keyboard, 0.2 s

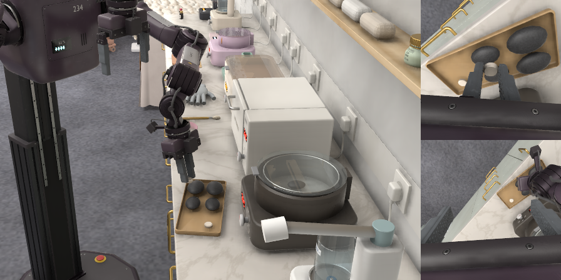R -193 424 1223, 0 100 0, 64 0 77, 110. L -52 776 1298, 19 97 -14, 58 0 82, 21. Camera 865, 1 45 89, 100 -1 0

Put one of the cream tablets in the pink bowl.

L> a4 w48 x8
